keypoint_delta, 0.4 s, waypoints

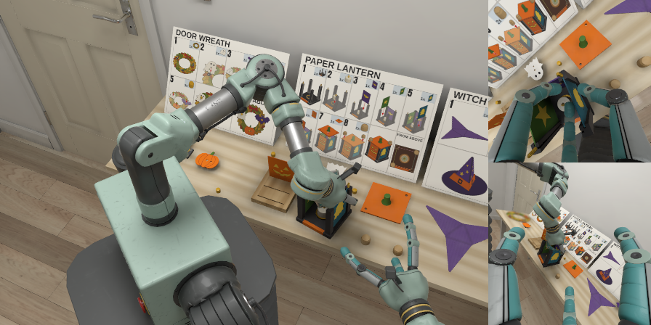R 208 1001 644, -21 7 98, 98 8 20, 142, tips 0 -82 147, 71 41 147, -71 41 147. L 161 1189 932, 38 82 44, 78 -3 -62, 30, tips 0 23 147, 20 -12 147, -20 -12 147. Base. Camera 1312, -6 74 67, 100 8 0

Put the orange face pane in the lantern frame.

R500500500500500500500500500 L487456523489505501487514480t500500500i500500500m500499500 B500500500
